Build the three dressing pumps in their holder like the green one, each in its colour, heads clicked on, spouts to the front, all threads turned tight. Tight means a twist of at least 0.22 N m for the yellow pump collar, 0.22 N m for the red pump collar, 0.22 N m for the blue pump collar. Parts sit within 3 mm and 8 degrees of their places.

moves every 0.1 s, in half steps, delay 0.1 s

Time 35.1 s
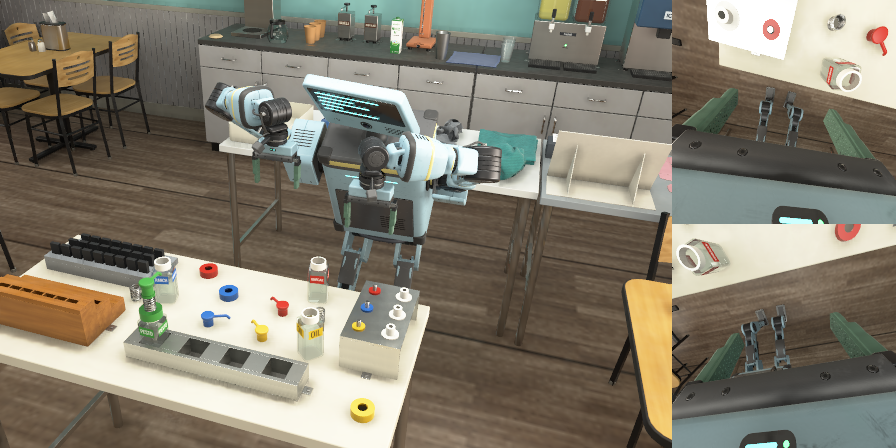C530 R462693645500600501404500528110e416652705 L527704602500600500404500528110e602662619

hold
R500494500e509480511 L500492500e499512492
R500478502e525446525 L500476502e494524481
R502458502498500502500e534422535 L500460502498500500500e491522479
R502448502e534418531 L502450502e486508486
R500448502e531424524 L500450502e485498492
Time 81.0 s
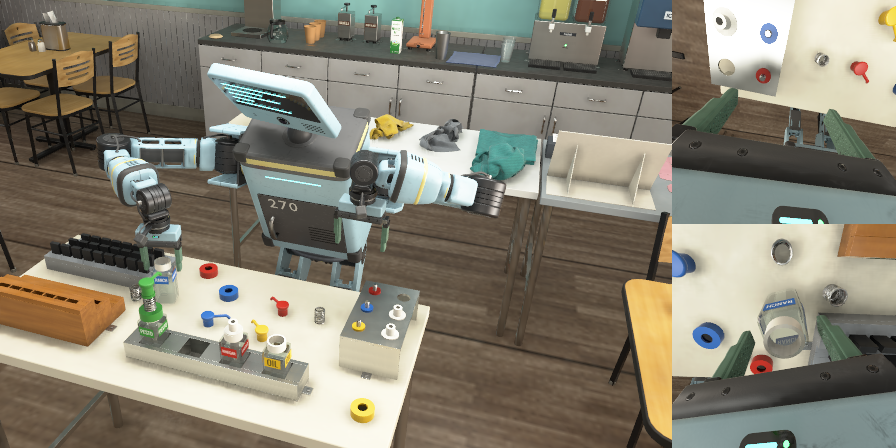C530 R386739599500600501400500503080e341679661 L521705581500600500405500531110e596668583

R500518500
hold
hold
R500500500500500500473
hold
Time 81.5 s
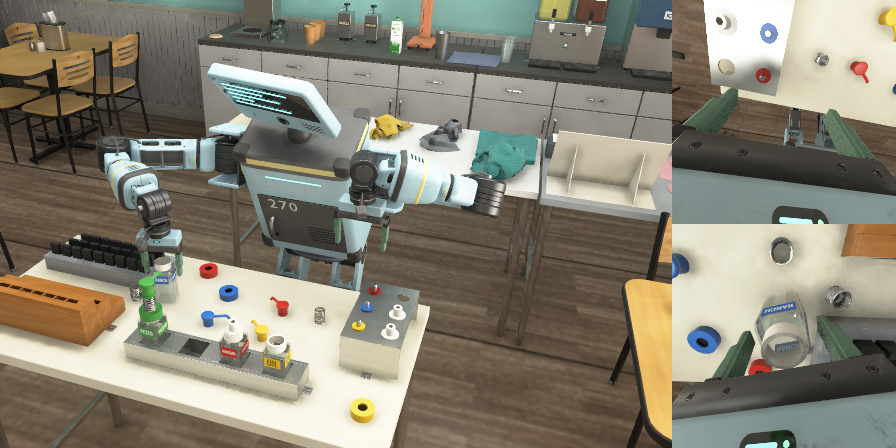C530 R386743599500600500400500503080e341680661 L521704581500600500405500531110e596668583

hold
hold
R500498500
R500486500
R502472498502500500500
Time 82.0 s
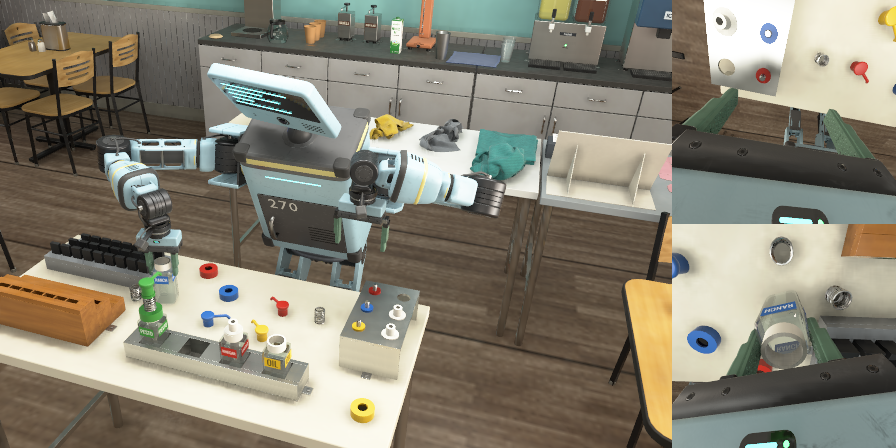C530 R386741599500600501400500503056e341680661 L521704581500600500405500531110e596668583

R515456490502502500500
R533448476502504500500
R552458458502506502500e525468435
R566474442502508502500e539468412
R571480431502510500500
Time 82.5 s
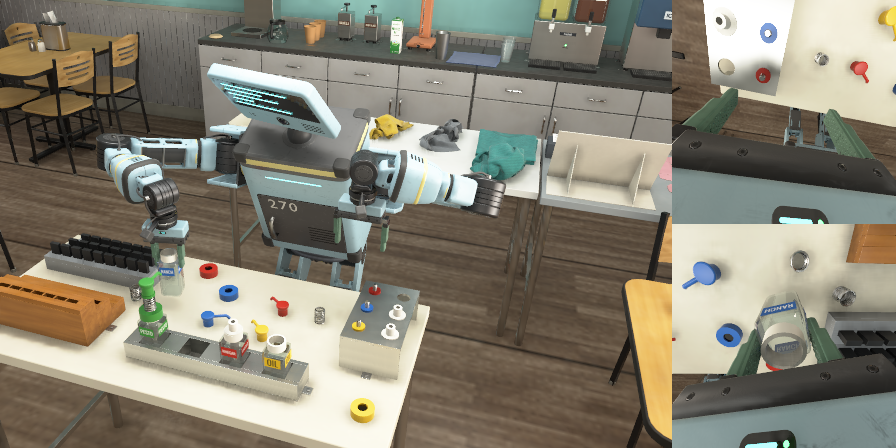C530 R395732593499600502400499506056e344675652 L521705581500600500405500531110e596669583

R570478424502510500500
R563480421502510502500
R557478417500510502500
R549480414500510500500e565484430
R542480411500510500500
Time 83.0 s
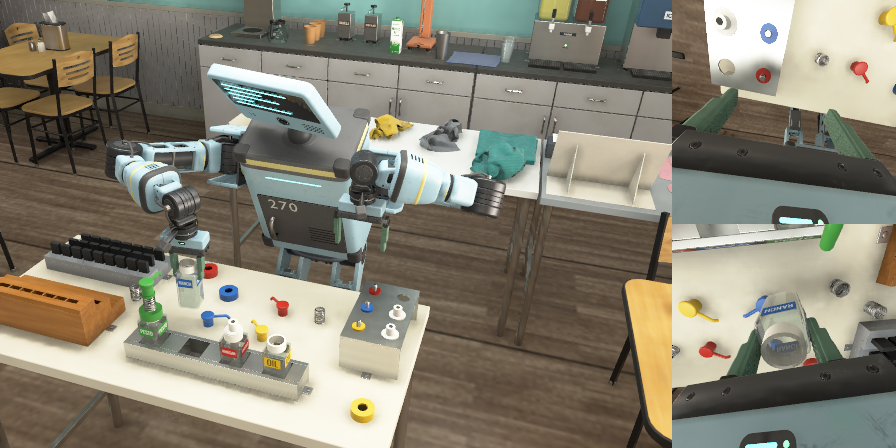C530 R413726571498600504401497516056e360670628 L521704581500600500405500531110e596669583

R534480408500510502500
R528480405502510502500
R520482408502510502500
R513484411500508502500
R506502418498506502500
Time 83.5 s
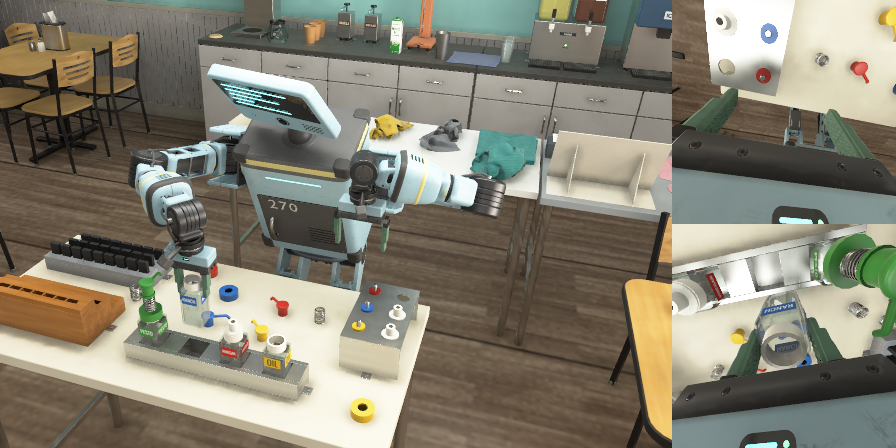C530 R421721546497600507403496525056e381669610 L521704581500600500405500531110e596669583

R501524430500506502500
R498534453
R497532479500502502500e526512489
R495524493
R496514498
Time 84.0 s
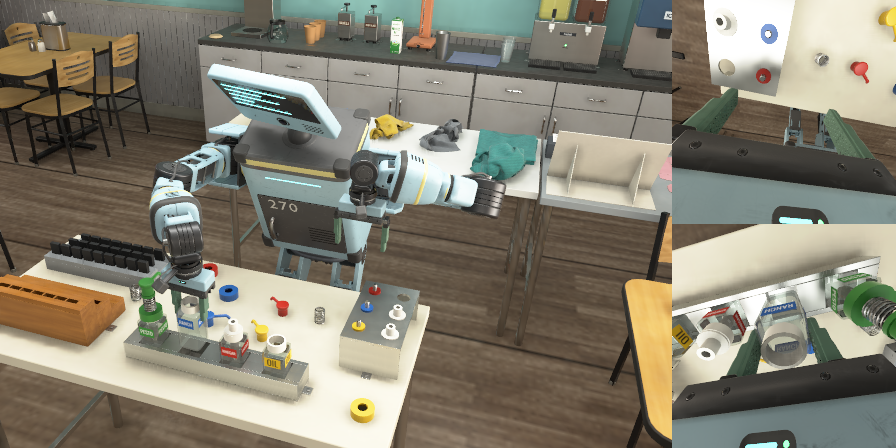C530 R422727533497600507405495529056e399674602 L521704581500600500405500531110e596669583

hold
R500502500
hold
hold
R499508504
R499516506500498500500
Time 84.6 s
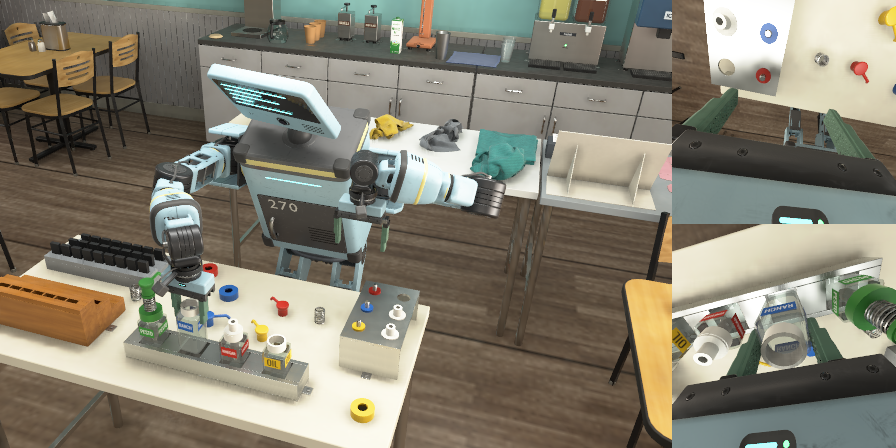C530 R422728533497600507405495529056e398675602 L521704581500600500405500531110e596669583

R498516504
R498508500
R502502496
R505502495
R502506496
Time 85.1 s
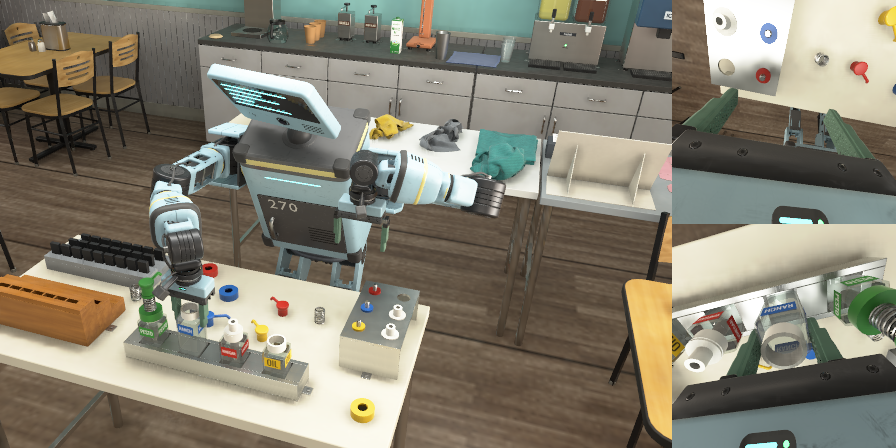C530 R422731533497600507404495528056e398676602 L521704581500600500405500531110e596669583

R500510498
R500508500
hold
hold
hold
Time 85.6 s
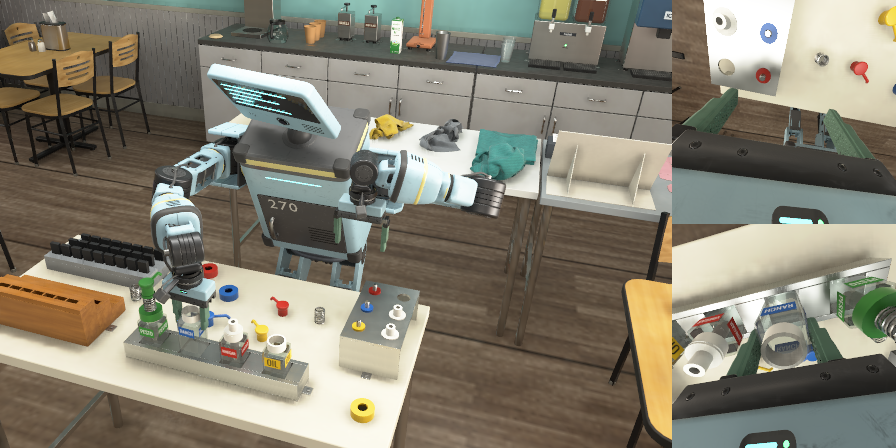C530 R422733533497600507404495529056e398677602 L521704581500600500405500531110e596669583

R498514504496500498500
R495528507491500495500
R495536509491500495500
R497532508493500495500
R499524504
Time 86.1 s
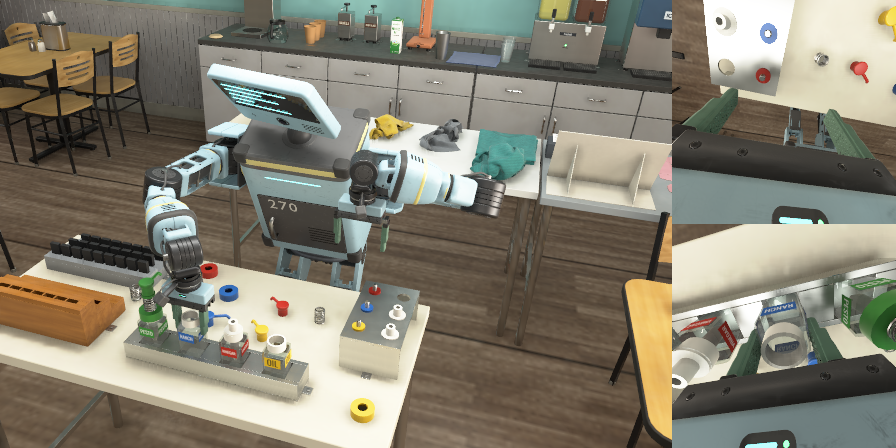C530 R421739534500600502404499529056e391679604 L521704581500600500405500531110e596669583

R500516500500500500519
R500508498
R500504500
hold
R500498500 L500500498500500500460
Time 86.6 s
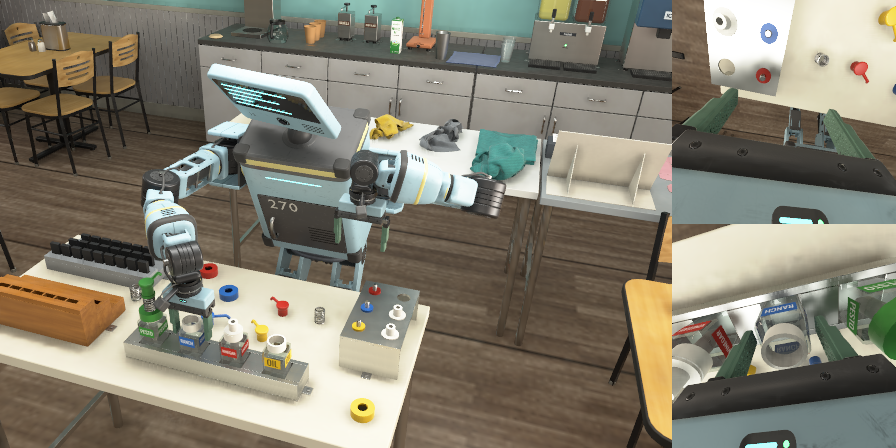C530 R421742534500600501404500529075e389681604 L521704581500600500405500531110e596669583

R500484500 L503504490500500500460
R500468500 L511512477500500500460
R500442500e501466504 L519522458500500500460
R500420500e505456505 L526530439500500500463
R498404502e507448507 L530536425
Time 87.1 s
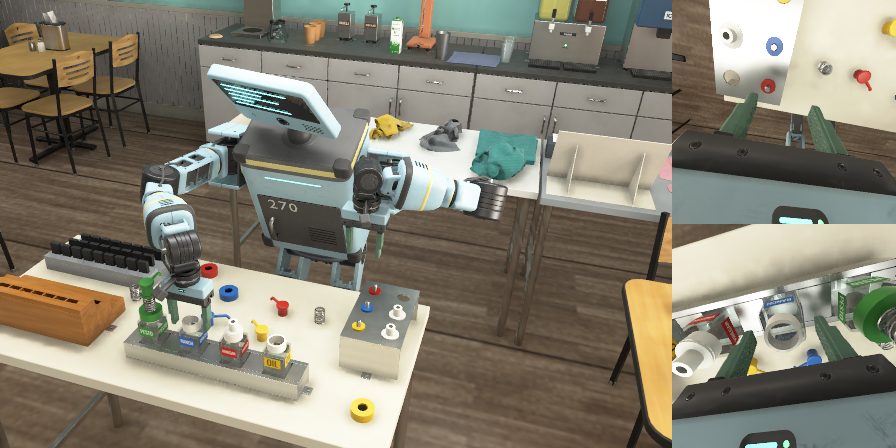C530 R421730534500600501404500529075e390674605 L525709572500600500405500531050e599673585

R493402507 L532538419
R480408518 L535540418
R466422528 L533540417
R451444540 L533538417
R437466550 L532540419
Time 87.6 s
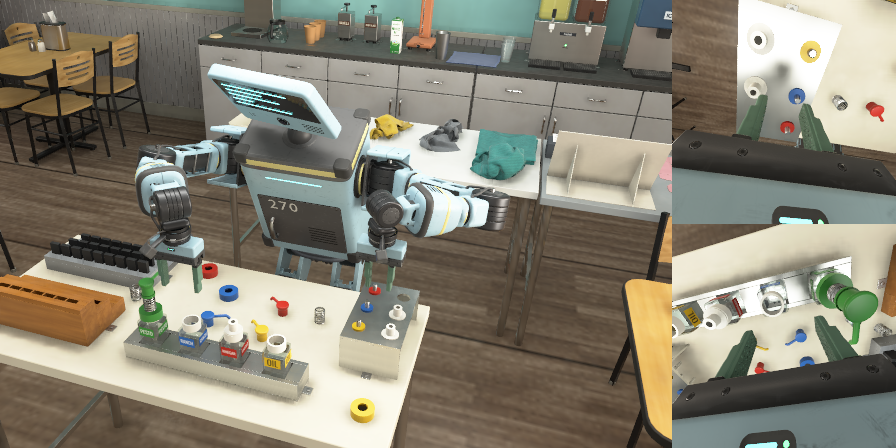C530 R416708539500600501404500528075e387665608 L533719552500600501405499531042e601678586

R428478559e422484555 L527542429e497508494
R423480565e424486561 L522542442
R423482567e427492565 L513534463
R421482565e433498568 L506528485
R421482565e439502569 L501514496
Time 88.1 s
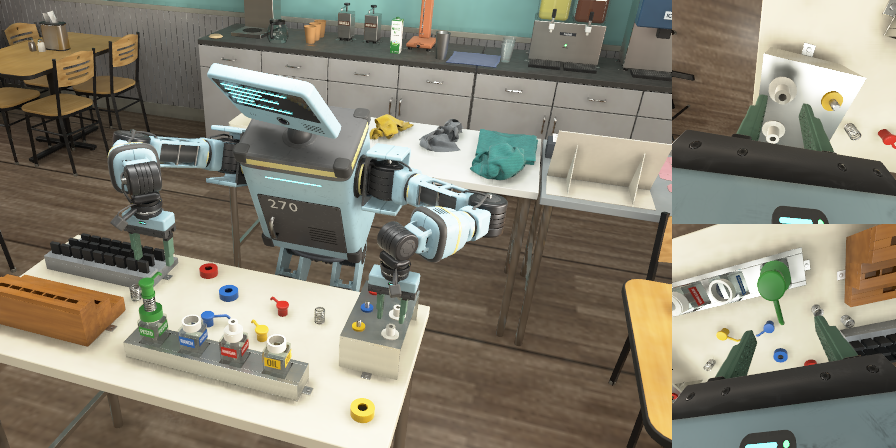C530 R395702556500600500404500529075e367661624 L539729537500600500405499531042e600681584

R423486565e445504568 L500506500
R432496556e454506563
R444514547
R462526531
R480524516
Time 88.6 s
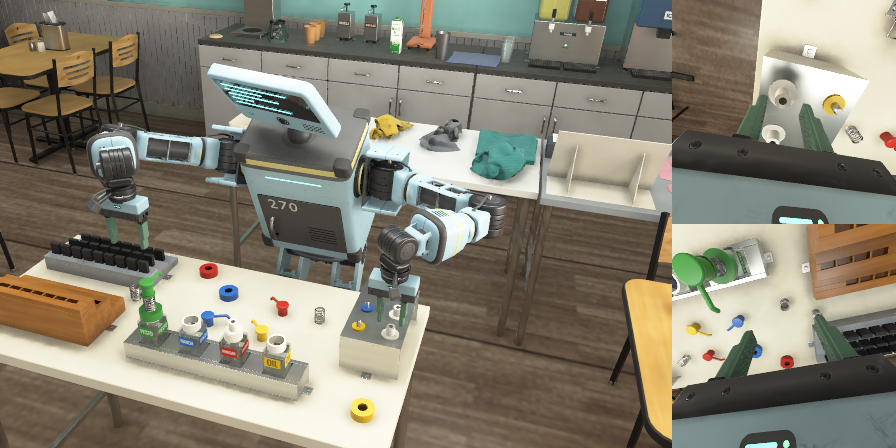C530 R376703572500600501404500529075e351664643 L539730537500600500405500531042e600682584

R493514505
R498504502500500500500
R500500500
hold
L500502500
L500512500
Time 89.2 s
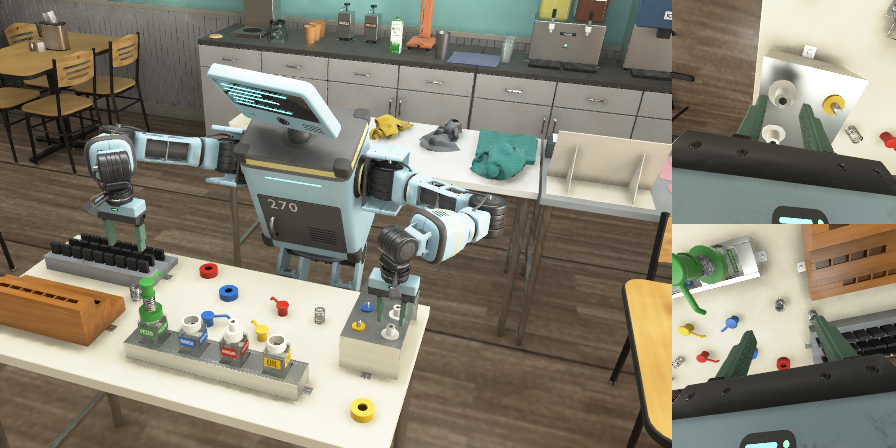C530 R375704572500600501404500528075e350665644 L539730537500600500405500531042e600682584

L502522500
L502526500
L500528500
L500524500
L500516500
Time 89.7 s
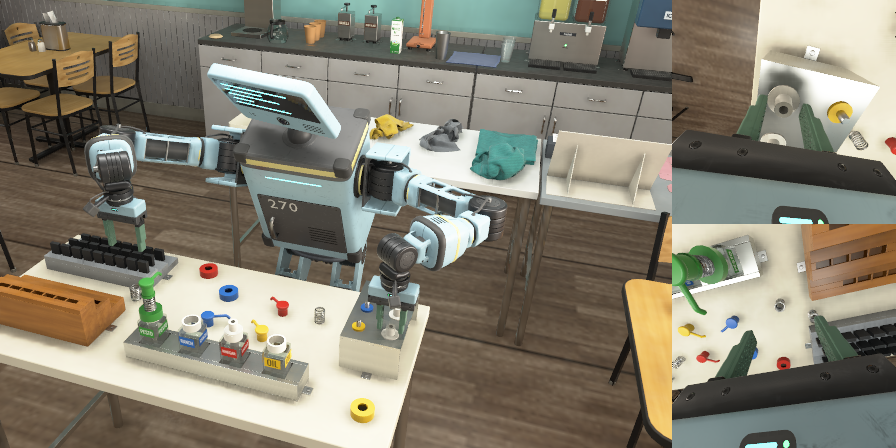C530 R375704572500600501404500528075e350665644 L539737536500600500405500531042e600684584

L500508500
L500504500
hold
L500500500500502500473
hold
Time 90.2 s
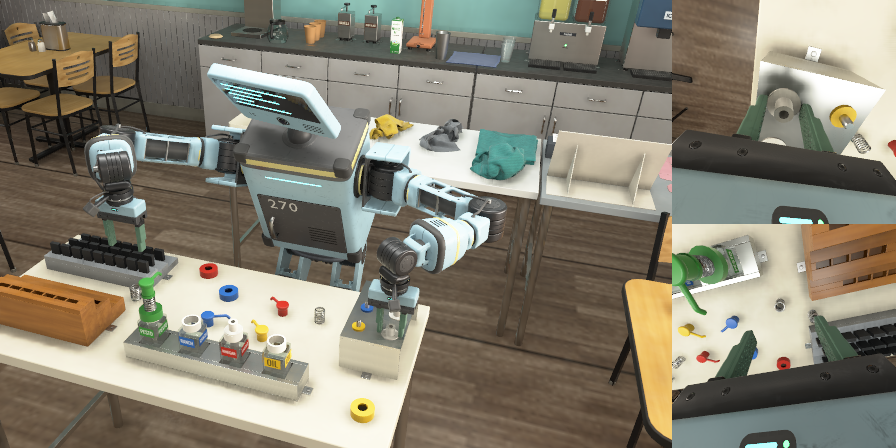C530 R375704572500600501404500528075e350665644 L539738536500600500405500532041e600685584

hold
hold
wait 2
L500492500
L500480500
L500458500
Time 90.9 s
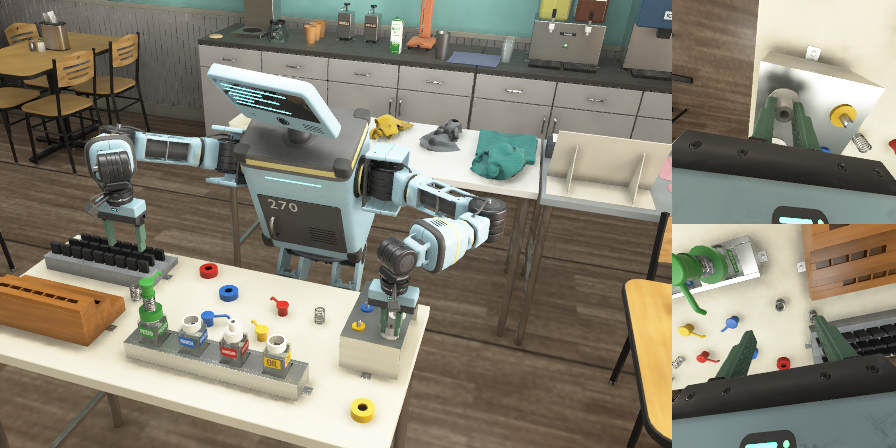C530 R375704572500600501404500528075e350665644 L539738536500600500405500532021e600684584

L500432500
L498412500
L498402500
L492408497e485462490
L480422495
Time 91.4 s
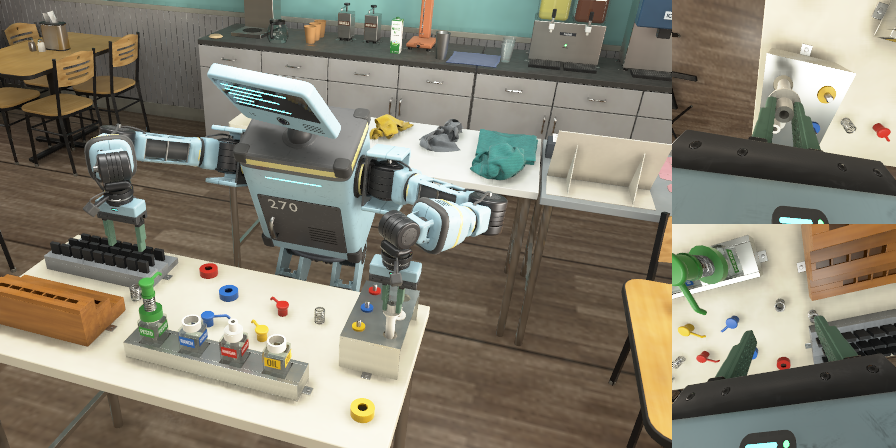C530 R375704572500600501404500528075e350665644 L539716536499600500405499532021e598677583

L457442488
L432464479
L414478475
L405482474
L403484473
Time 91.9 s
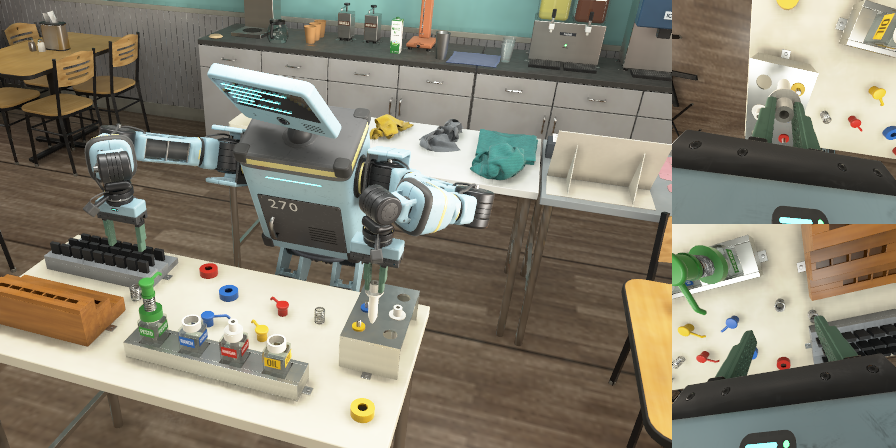C530 R375704572500600501404500528075e350665644 L525704532500600501405500532021e586671575

L403484473
L403484471e409478472
L403482471e404476478
L405482474e401478483
L403484473
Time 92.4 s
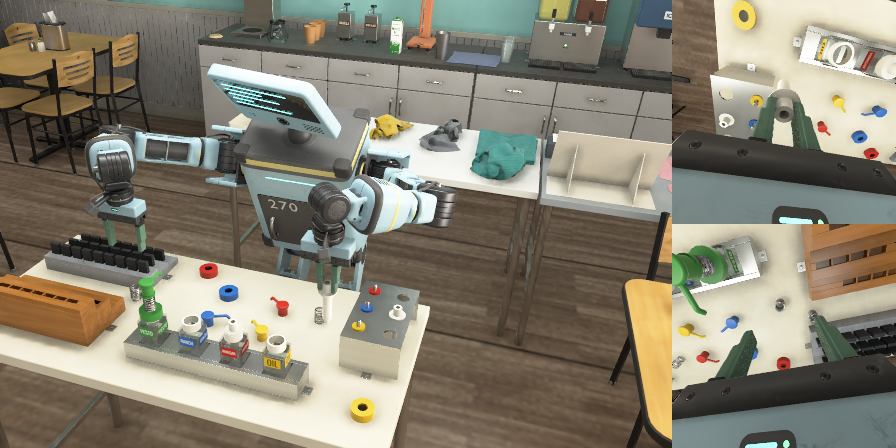C530 R375704572500600501404500528075e350665644 L498699525500600501405500532021e560666565

L407488474
L418504477498498500500
L438526482
L459554487
L481574492
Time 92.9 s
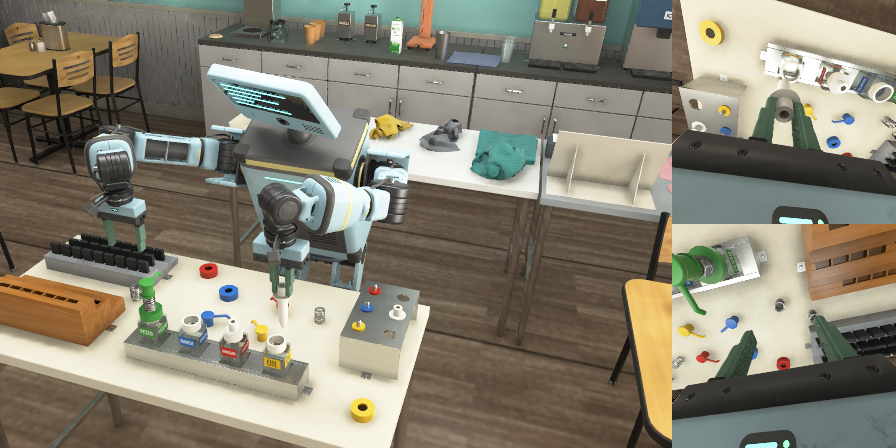C530 R375704572500600501404500528075e350665644 L475699519500600501405500531021e534664564

L494584497
L500574500
L500552500
L500530500
L502516500
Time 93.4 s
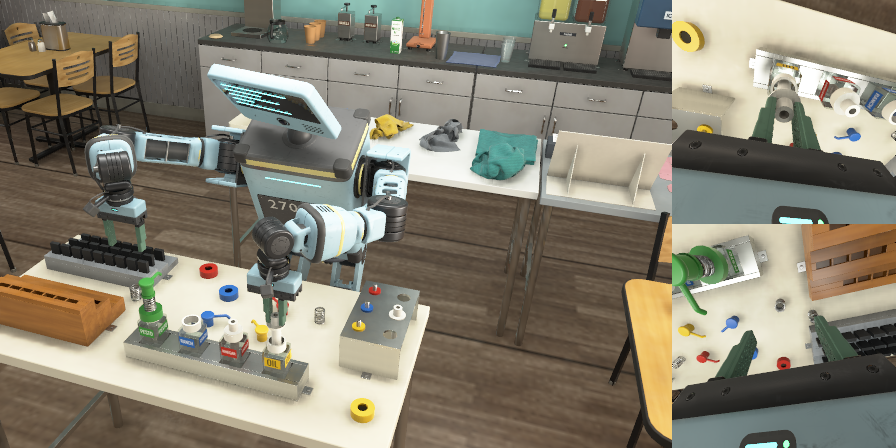C530 R375704572500600501404500528075e350665644 L472719518500600500405500531021e535674562

L502508500
hold
hold
hold
L498512502
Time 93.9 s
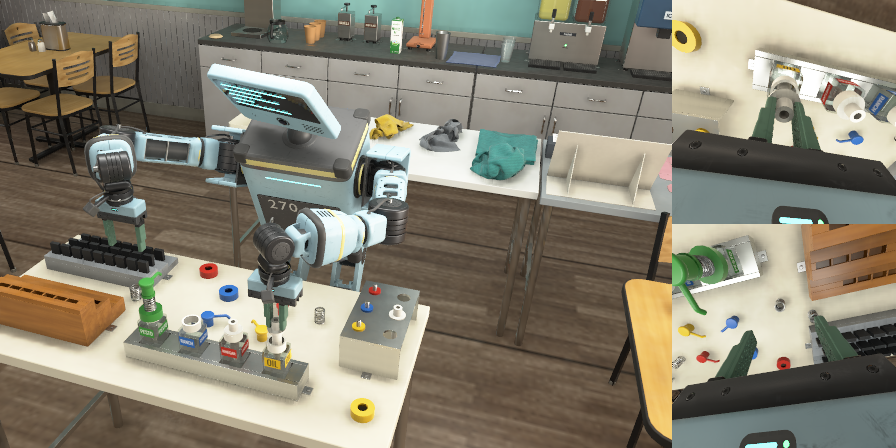C530 R375704572500600501404500528075e350665644 L472721518500600500405500531021e536675561

L498524502
L498528502
L500526502500502500500
L500524500
L500520500
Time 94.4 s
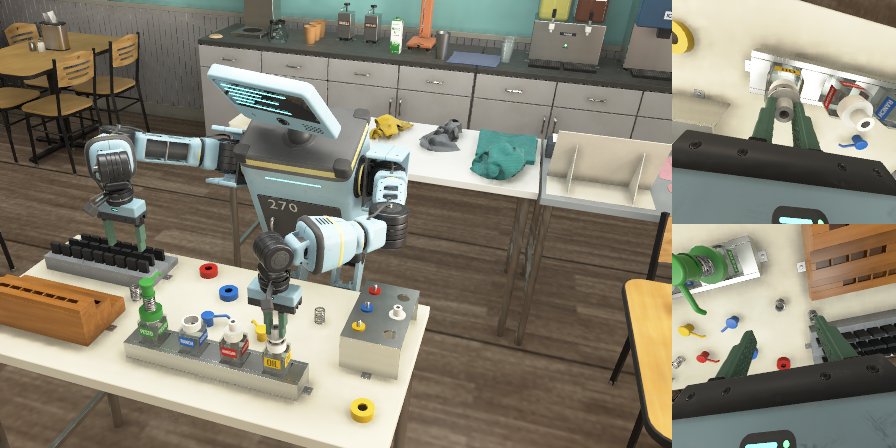C530 R375704572500600501404500528075e350665644 L472727518500600500405500532021e536678561

L500514500
L500508500
hold
hold
L500502500500500500519
hold
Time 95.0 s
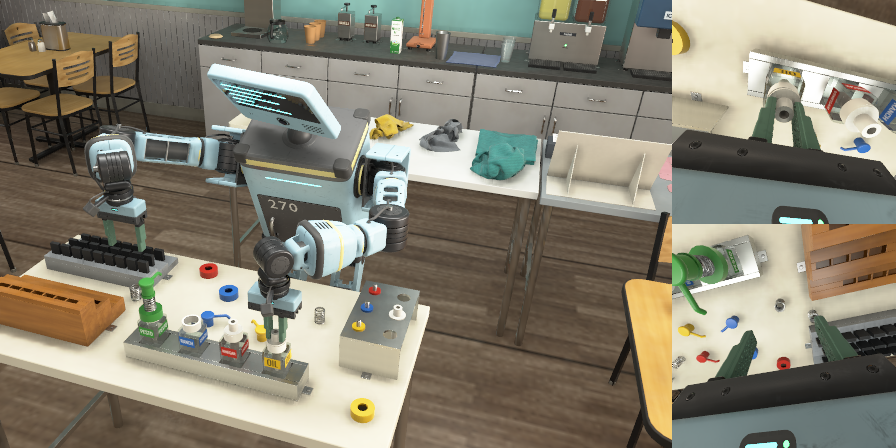C530 R375704572500600501404500528075e350665644 L472729518500600500405500532021e536679561

hold
hold
L500492500
L500480500
L502460500
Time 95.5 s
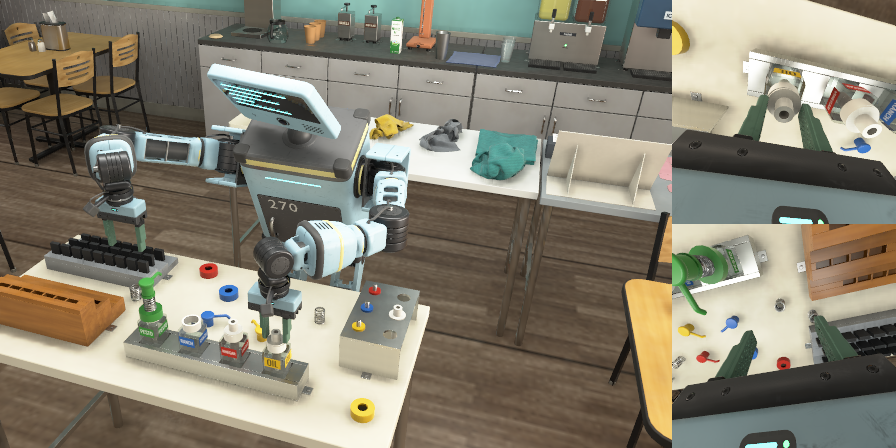C530 R375704572500600501404500528075e350665644 L472729518500600500405500532040e536679561

L506440503500500500503
L519438510
L540454521
L563474530
L578496538
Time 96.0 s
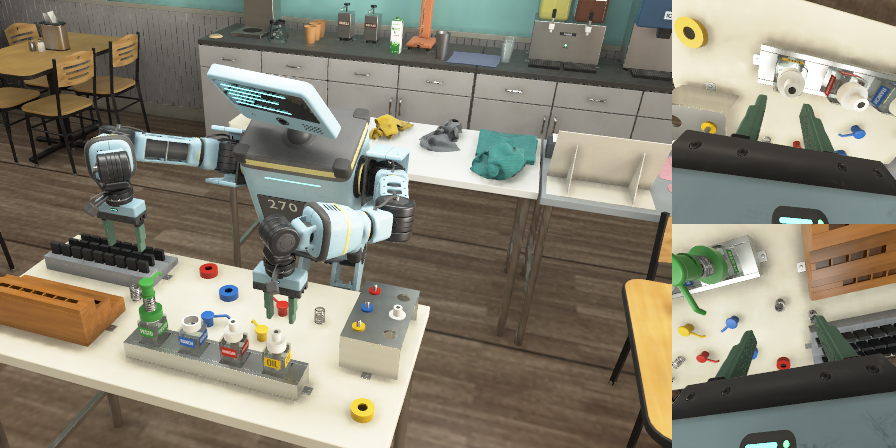C530 R375704572500600501404500528075e350665644 L477716521500600500405500532043e541673562

L587510543e603502513
L589516546e606504522
L589514548
L589514548
L589512546
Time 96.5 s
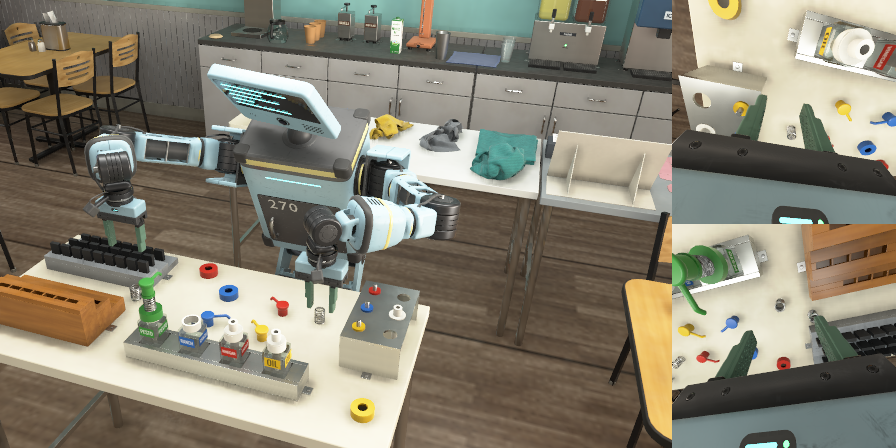C530 R375705572500600501404500528075e350665644 L502718534500600499405500532043e574675568

L589514546
L589514546
L589514546
L589514546
L589514546
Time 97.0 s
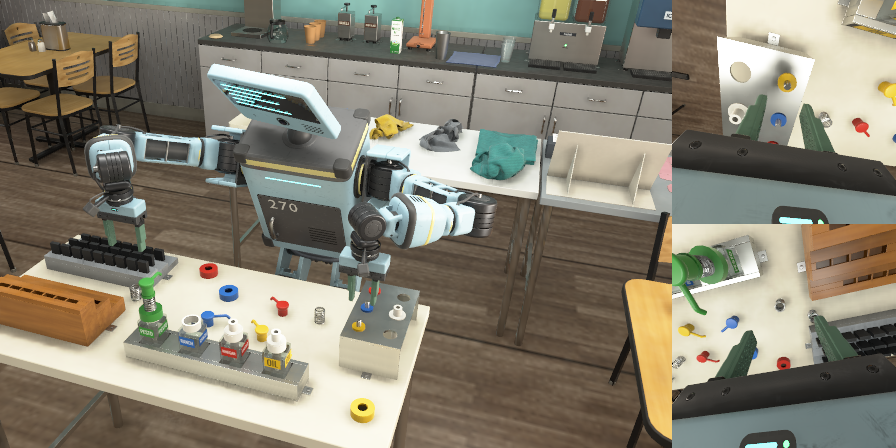C530 R375704572500600501404500528075e350665644 L527721546500600499405500532043e598679582

L580518540
L566528533502502500500
L547534524
L525532513
L508522503
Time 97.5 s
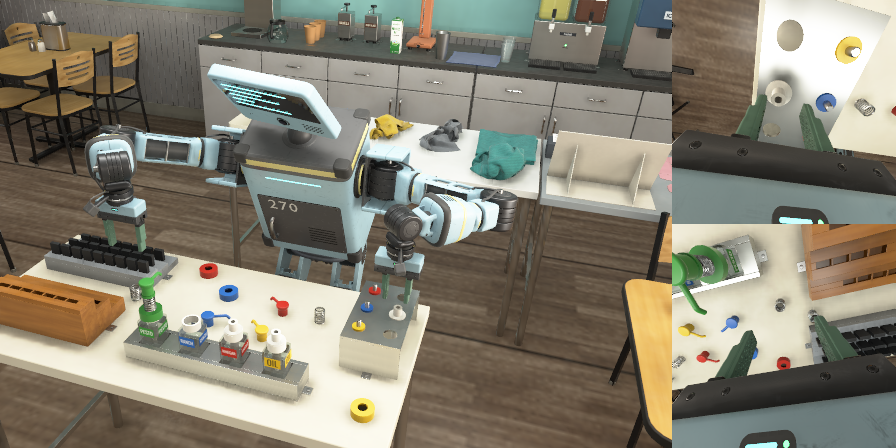C530 R375704572500600501404500528075e350665644 L545728555499600500405499533043e610684596

hold
L500502500
hold
hold
L500512500
L500524500
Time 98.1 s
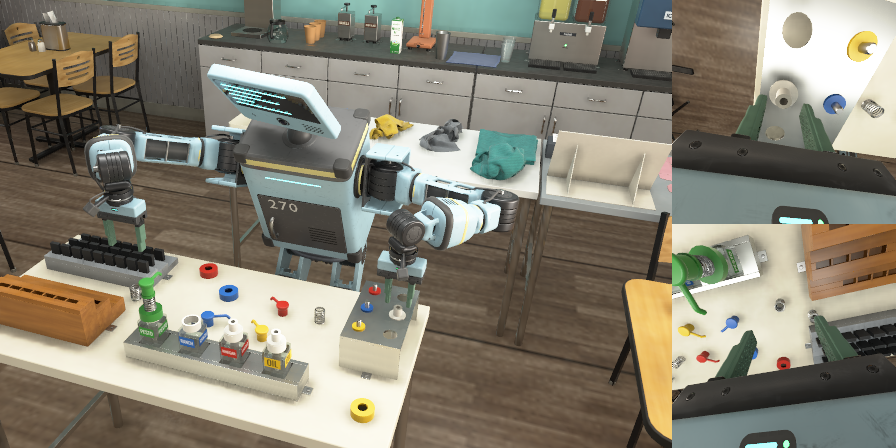C530 R375704572500600501404500528075e350665644 L545730556500600500405500533043e611684597

L502528500
L502526500
L500524500
L500518500
L500510500
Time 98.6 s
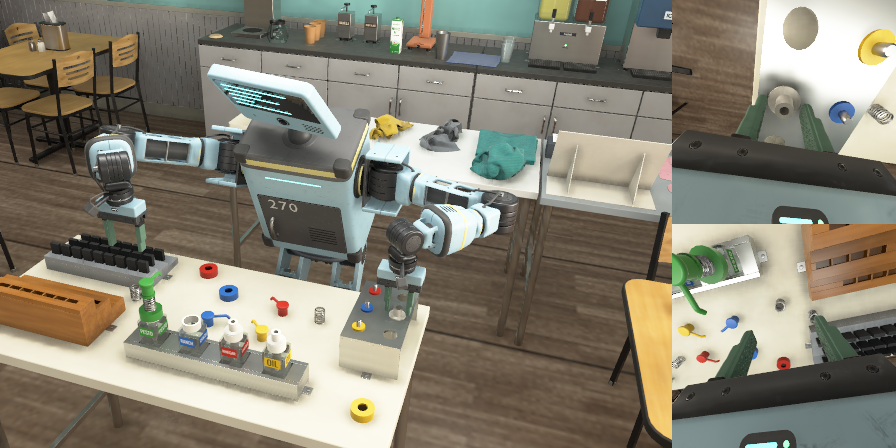C530 R375704572500600501404500528075e350665644 L546738556500600500405500533043e611686597

hold
hold
L500500500500500500472
hold
hold
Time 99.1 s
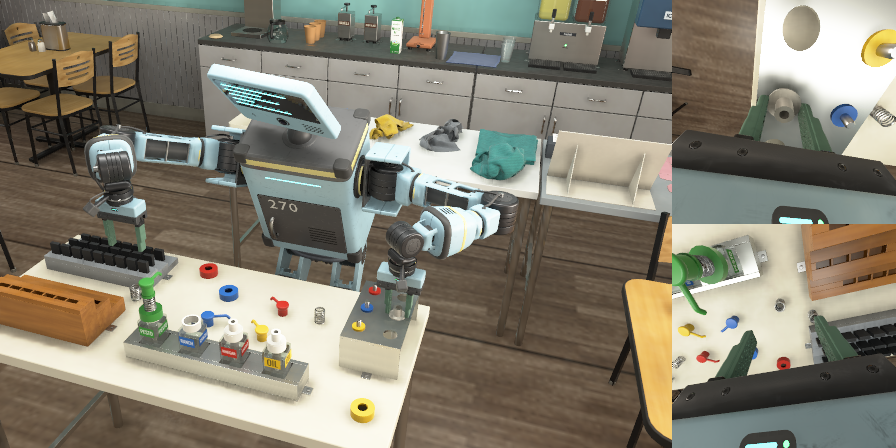C530 R375704572500600501404500528075e350665644 L546738556499600500405500533025e611686597

hold
L500498500
L500488500e500490500
L500474500
L500452500
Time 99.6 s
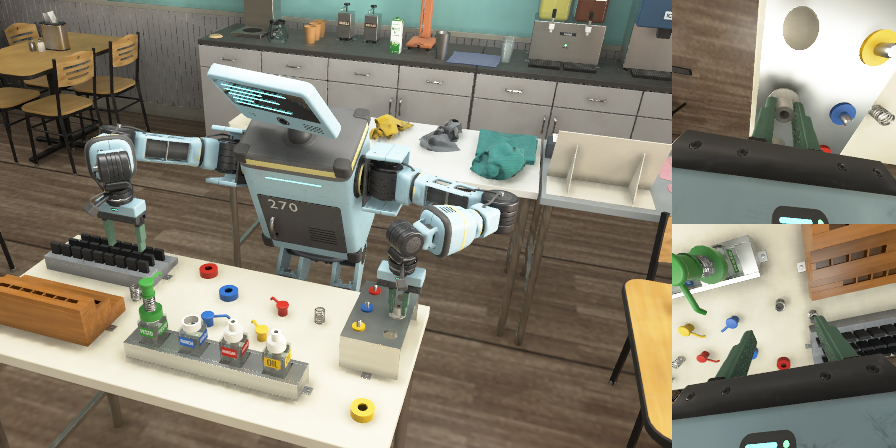C530 R375704572500600501404500528075e350664644 L546736556499600500405500533021e611685597

L500432500
L498414500
R500500500 L498406500
L500412500
L500424500
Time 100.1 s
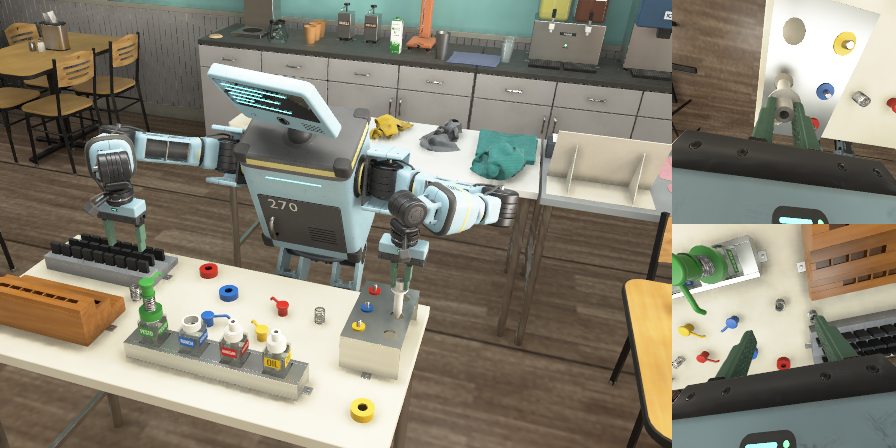C530 R375704572500600501404500528075e350664644 L546715556499600500405500533021e610681596

Re500502500 L500446500e491478491
L500466500
L500484500
hold
hold
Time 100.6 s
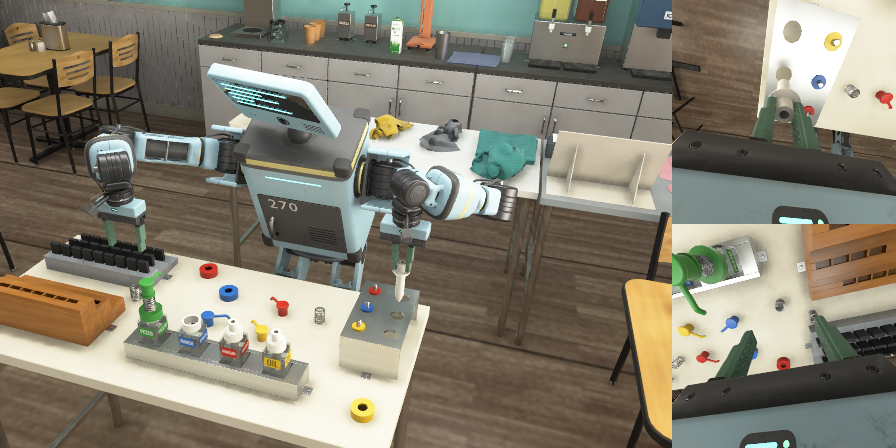C530 R375704572500600501404500528075e350665644 L546705556500600500405500533021e608677594

B500500499
B499497492
B497491478
B495484461
B493479448
B492475439
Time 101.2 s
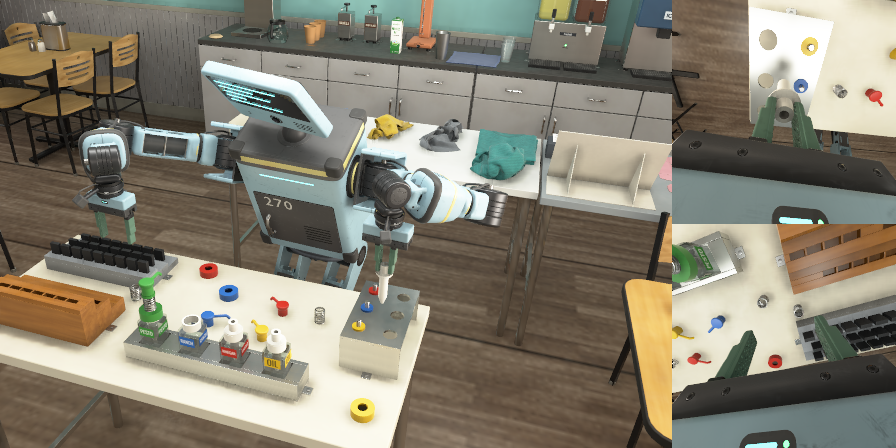C530 R359704588500600501408500539075e342665662 L527705554500600500410499543021e593677585

B491473432
B490473431
B491474433
B492477440
B493481450
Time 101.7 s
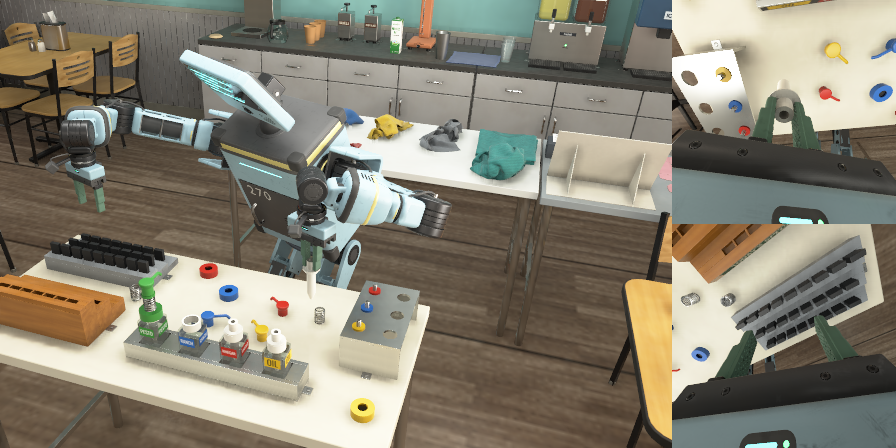C530 R329705633500600500420500561075e332665709 L483705557500600500423500564021e555677570

B495486464
B498492479
hold
hold
hold
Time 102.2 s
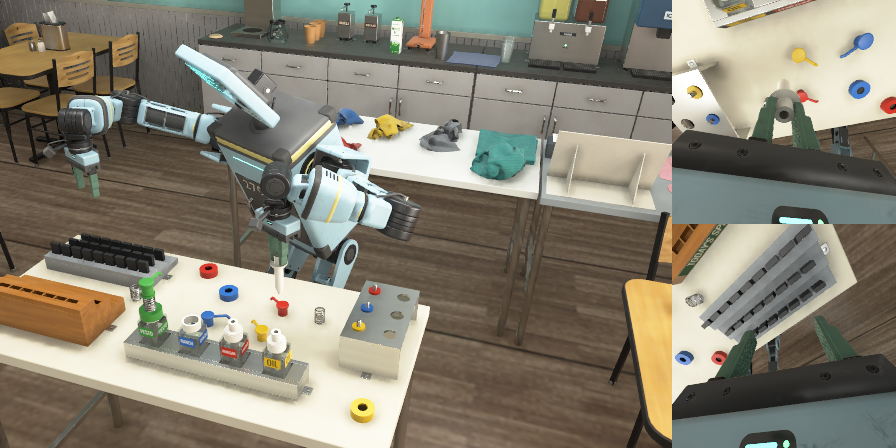C530 R323705647501600500425500566075e331665723 L471705560500600500428500569021e543677568

hold
hold
hold
hold
hold
hold
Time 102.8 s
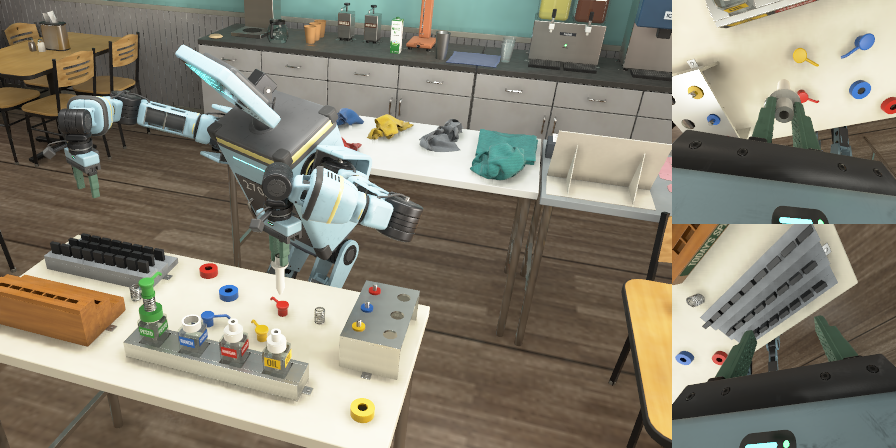C530 R323704647500600501425500566075e331665722 L471705560500600500428500569021e543677568

L489498495500498500500
L473494487500494500500
L451490476500488500500
L430488465500482500500
L417486459500480500500
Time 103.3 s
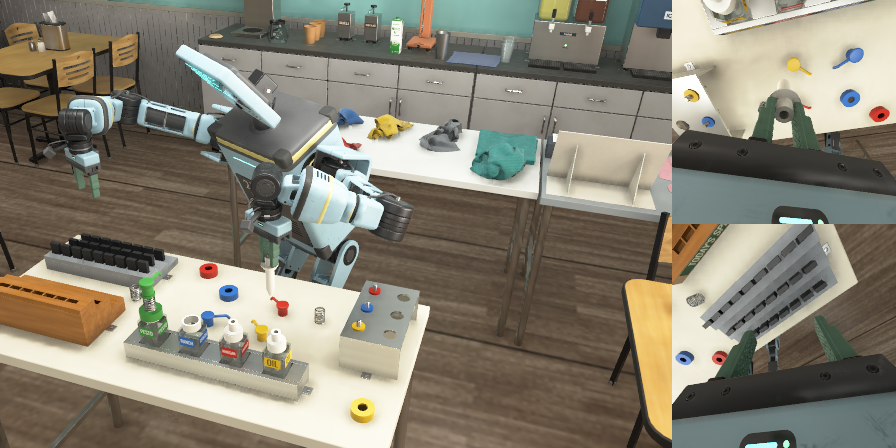C530 R323704647500600501425500566075e331665722 L463703556500600501424499564021e537675566

L411482456498478500500e410476478
L409482454498478500500e411464489
L411482454498478502500e412460495
L411482454498478502500e407470498
L411482454498478502500e401472503
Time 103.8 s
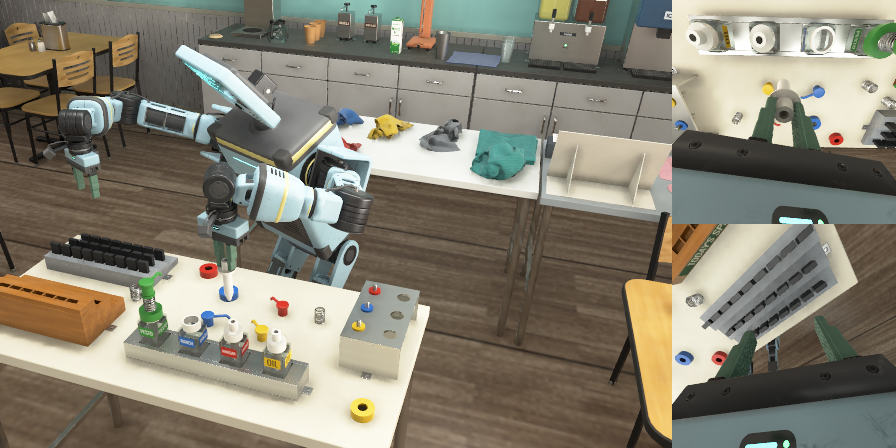C530 R323704647500600501425500566075e331664722 L436698543500600501411500545021e508666561

L419496459498480500500
L432512465498482500500
L451534476498488502500
L474566485500494502500
L489582491
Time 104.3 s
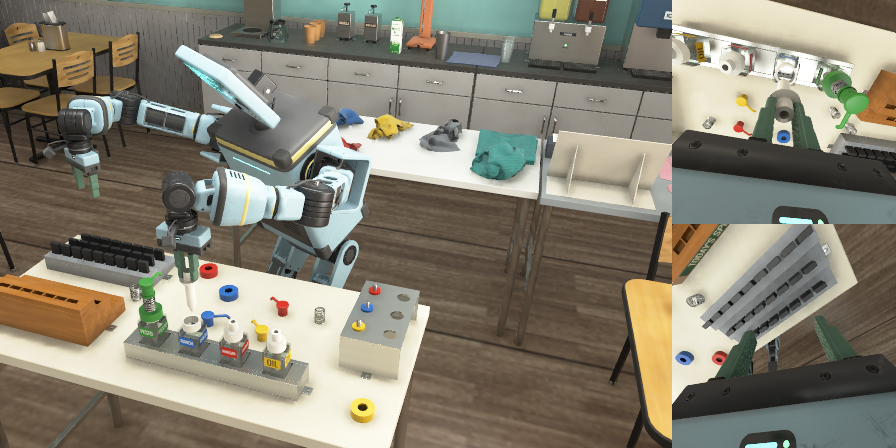C530 R323704647500600500425500566075e331665722 L420705535500600500406500533021e491667562

L498584498
L500564500
L500540500
L500520502
L500512500
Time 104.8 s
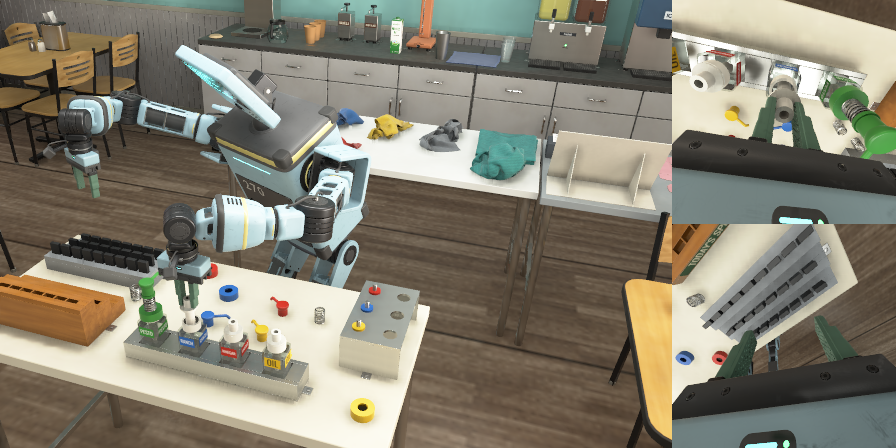C530 R323704647500600501425500566075e331665722 L420720534499600500405499533021e492674560

L500504500
hold
hold
hold
L502512500
L502524500
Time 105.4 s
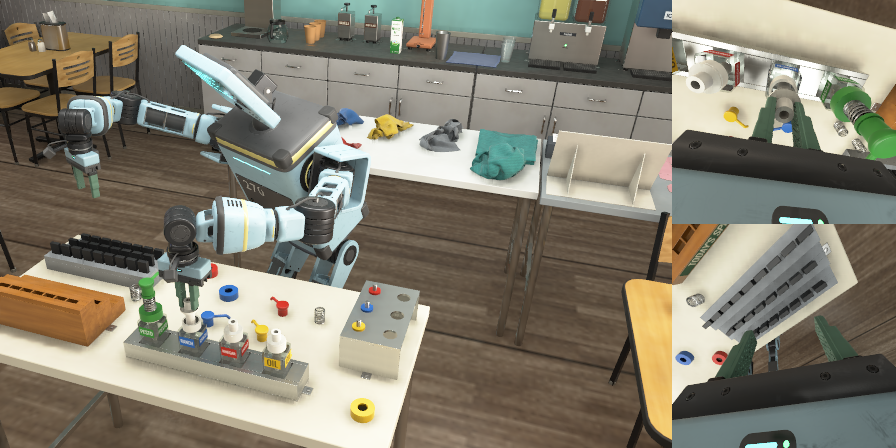C530 R323704647500600501425500566075e331665722 L420722535499600500406499533021e493675560

L502530500
L502526498
L500522498
L500518500
L500514502
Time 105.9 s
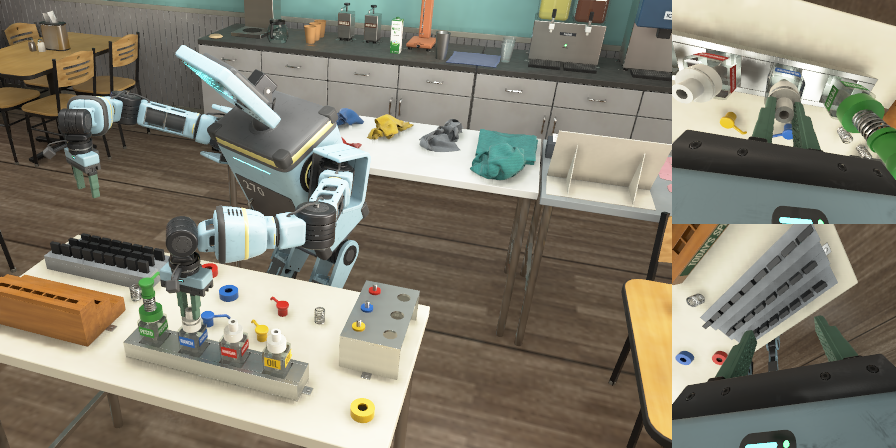C530 R323704647500600501425500566075e331665722 L420729534499600500406499533021e493678559

L500510500
hold
hold
hold
L500502500500500500519
hold
